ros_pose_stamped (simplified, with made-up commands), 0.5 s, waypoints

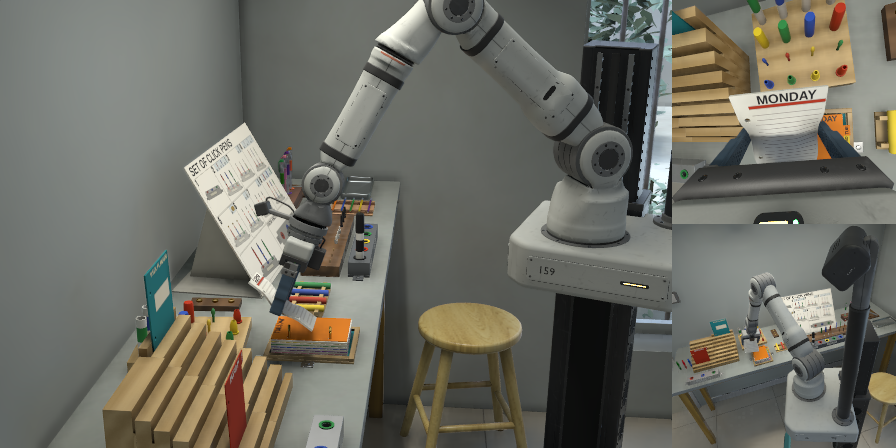R 452 -445 892, 28 -24 -93, -91 -38 -17, 95. Base. Camera 1723 303 1531, -85 -43 -32, -45 89 0
pose: {position: {x: 0.4525, y: -0.4450, z: 0.8924}, orientation: {x: 0.808, y: -0.557, z: 0.188, w: 0.021}}
gripper: {position: 0.0951}
base: {forward: 0.0000, left: 0.0000, turn_left: 0.000}

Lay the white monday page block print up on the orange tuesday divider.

pose: {position: {x: 0.3617, y: -0.4574, z: 0.8617}, orientation: {x: 0.816, y: -0.573, z: -0.062, w: -0.051}}
gripper: {position: 0.0940}
base: {forward: 0.0002, left: 0.0000, turn_left: 0.000}
